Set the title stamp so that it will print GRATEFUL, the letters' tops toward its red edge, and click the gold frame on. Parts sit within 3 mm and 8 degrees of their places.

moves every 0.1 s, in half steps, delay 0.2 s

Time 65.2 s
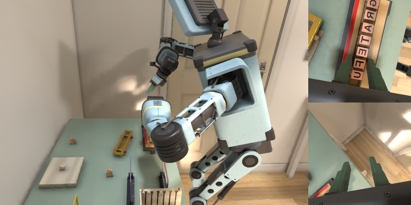C525 R500624553452585523542499591038e525568617 L506654484497595532600500508030e518597390

L494454499500496500500
L479456486498474498500
L462466473496448498500
L457480464494434497500
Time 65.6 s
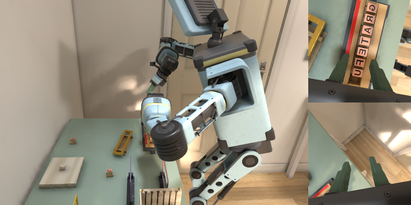C525 R500624553452585523542499591038e525568617 L505648484496595532599500512042e517594389

L460486459494432497500
L466492455494432497500e509486487
L470494452494430497500e507486489
L472494452496430496500
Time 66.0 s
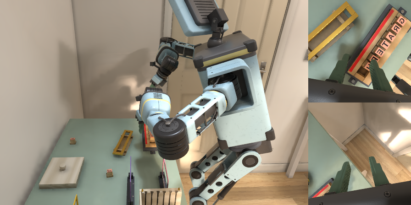C525 R500624553452585523542499591038e525568617 L496644476485596523583499556042e519592387

L474496450496430494500
L474498450497430492500
L474498452497430492500
L474498452498432494500
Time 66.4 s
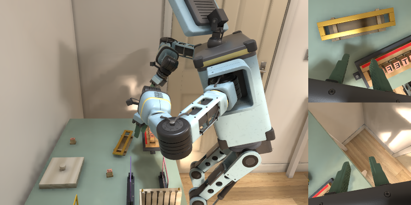C525 R500624553452585523542499591038e525568617 L490643466480597510544500590042e521590385

L476500452498432494500
L476500452499430494500e505490494
L476500452501430494500
L476502454501432494500
